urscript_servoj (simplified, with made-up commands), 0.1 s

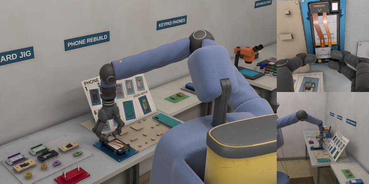R joints 114 6 -114 92 -67 23 72, 759 122 34, 0 0 -100, -24 97 0, 31, tips 0 -28 159, 15 28 160, -15 23 159. Torso joints 463. Base. Camera -699 555 935, 85 -34 -40, -37 -93 1
servoj([1.9982, 0.1022, -1.9979, 1.6083, -1.1771, 0.4064, 1.2539])
rq_move(203)
set_thumb([0.000, -0.028, 0.159])
set_index([0.015, 0.028, 0.160])
set_middle([-0.015, 0.023, 0.159])
set_torso([0.463])
set_base([0.000, 0.000, 0.0000])

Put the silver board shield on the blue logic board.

rq_move(200)
set_thumb([0.000, -0.029, 0.159])
set_index([0.015, 0.029, 0.160])
set_middle([-0.015, 0.025, 0.159])
set_base([0.000, 0.000, 0.0001])
